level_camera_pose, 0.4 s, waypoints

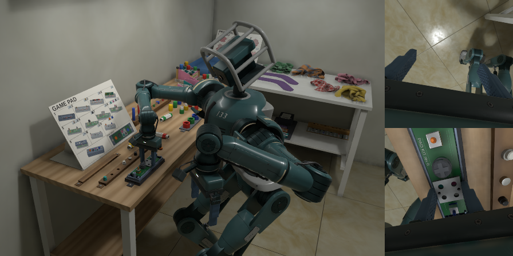R -156 798 1272, 0 100 1, -91 0 42, 43. L 58 601 740, 0 100 0, -37 0 93, 110. Base. Camera 838, 2 44 90, 100 -5 0
R461699568500600501409500542043 L514650435500600500463500593110 B500500500

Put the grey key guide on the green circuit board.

R461700568500600501409500542054
